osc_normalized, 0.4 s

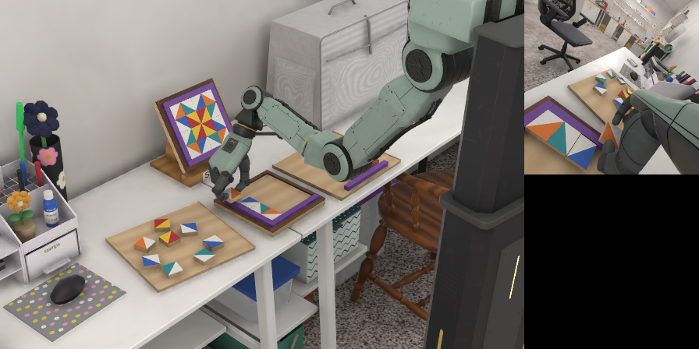R 614 122 58, 0 1 -100, -17 99 1, 20, tips 23 29 129, 23 82 131, 8 54 75, -13 52 67. Base. Camera -896 1241 1283, 66 -54 -53, -63 -78 1

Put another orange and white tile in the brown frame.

[0.085, -0.202, -0.074, 0.008, 0.000, -0.022, 0.92, 0.000, 0.000, 0.000, 0.000, 0.000, 0.000, 0.000, 0.000, 0.000, 0.000, 0.000, 0.000, 0.000, 0.000, 0.000]
